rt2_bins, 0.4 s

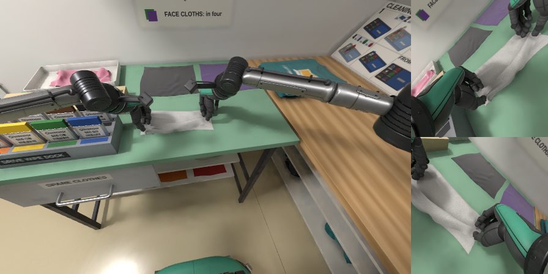R 601 -106 821, -7 5 -100, 98 18 -6, 11, tips 15 34 124, 21 60 125, 4 60 125, -13 61 121, -28 63 109. L 584 106 821, -2 -4 -100, -96 29 1, 18, tips 15 -31 125, 21 -63 125, 4 -63 125, -13 -64 122, -28 -66 109. Base. Head -10 38. Camera 173 -15 1219, 63 -14 -76, -17 -98 4

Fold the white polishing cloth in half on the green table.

0 128 128 125 128 129 128 215 127 125 129 128 129 129 128 128 129 128 128 128 129 128 128 128 128 124 127 127 128 208 128 128 128 128 128 128 128 128 129 128 128 128 128 128 128 128 128 128 128 128
